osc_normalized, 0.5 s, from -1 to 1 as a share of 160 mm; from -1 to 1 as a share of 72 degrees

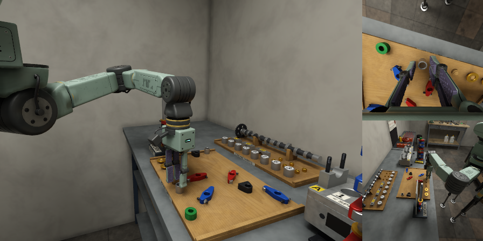R 505 -250 58, 0 0 -100, 20 98 0, 32. Base. Camera 138 -583 327, 73 65 -21, 66 -75 0

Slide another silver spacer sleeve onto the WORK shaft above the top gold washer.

[-0.006, 0.005, -0.070, 0.000, 0.000, 0.000, 0.46, 0.000, 0.000, 0.000]
